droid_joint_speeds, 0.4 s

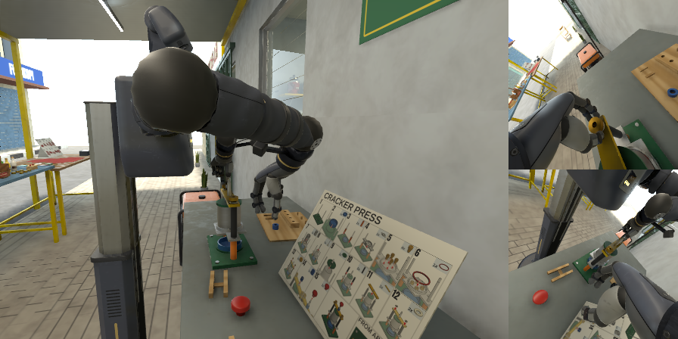R joints 104 82 -114 125 -58 70 100, 319 -266 251, 0 0 -100, -39 92 0, 43, tips 14 18 124, 24 76 126, 6 76 125, -10 40 66, -21 39 60. L joints 101 8 -112 134 106 -97 -143, 252 116 231, 0 1 -100, 8 -100 -1, 25, tips 16 -27 124, 25 -66 126, 6 -68 126, -10 -42 56, -22 -42 51. Torso joints 841. Base. Camera 162 -871 466, 20 97 -17, 98 -20 1

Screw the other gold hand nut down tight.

[0.00, -0.02, 0.00, 0.00, 0.00, -0.01, 0.01, 0.55, 0.000, 0.000, 0.000, 0.000, 0.000, 0.000, 0.000, 0.000, 0.000, 0.000, 0.000, 0.000, 0.000, 0.000, 0.000, -0.04, 0.19, 0.02, -0.15, 0.23, 0.11, 0.36, 0.63, -0.001, 0.023, 0.002, 0.001, -0.025, 0.001, 0.000, -0.021, 0.001, 0.001, 0.004, 0.006, -0.001, 0.000, 0.005, 0.000, 0.000, 0.000, 0.000]
